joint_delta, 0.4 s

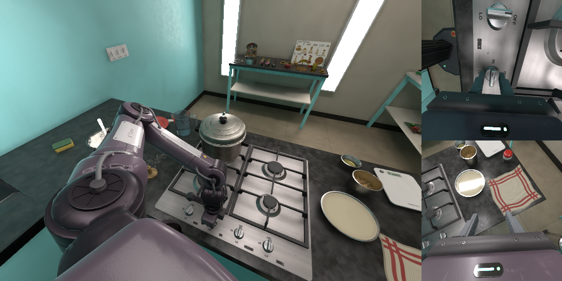R joints 119 83 -106 138 -75 -17 -38, 452 -285 1163, 58 1 -82, 1 -100 0, 62. L joints 75 64 -114 123 -61 -26 77, 301 244 889, 0 1 -100, 92 39 1, 32. Torso joints 848. Base. Head 46 42. Camera 113 60 1566, 52 53 -67, 72 -70 0

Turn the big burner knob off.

R500500500500500500500500 L528520521539451519530500 B500500500
